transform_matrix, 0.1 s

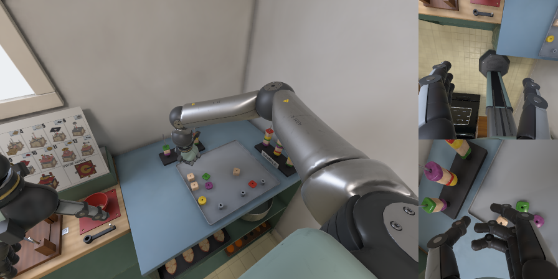R 646 -256 112, 32 -19 -93, -83 -53 -18, 10, tips 0 -43 145, 23 13 146, 0 -15 123, -23 -20 110. L 389 133 365, 0 0 -100, 0 -100 0, 126, tips 0 76 145, 23 -74 147, 0 -74 147, -23 -74 147. Base. Head -32 42. Camera 127 -45 731, 63 -39 -67, -53 -85 0
right matrix: 0.457 -0.830 0.320 0.646 -0.826 -0.530 -0.193 -0.256 0.329 -0.176 -0.928 0.112; gripper: 0.010; thumb: 0.000 -0.043 0.145; index: 0.023 0.013 0.146; middle: 0.000 -0.015 0.123; ring: -0.023 -0.020 0.110
left matrix: 1.000 0.001 -0.002 0.389 0.001 -1.000 0.000 0.133 -0.002 0.000 -1.000 0.365; gripper: 0.126; thumb: 0.000 0.076 0.145; index: 0.023 -0.074 0.147; middle: 0.000 -0.074 0.147; ring: -0.023 -0.074 0.147
base: 0.000 0.000 0.000
head: -0.554 0.728

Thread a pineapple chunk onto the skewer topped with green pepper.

right matrix: 0.333 -0.900 0.280 0.612 -0.886 -0.400 -0.233 -0.243 0.322 -0.171 -0.931 0.106; thumb: 0.000 -0.043 0.146
left matrix: 1.000 0.001 -0.002 0.389 0.001 -1.000 0.001 0.133 -0.002 -0.001 -1.000 0.365
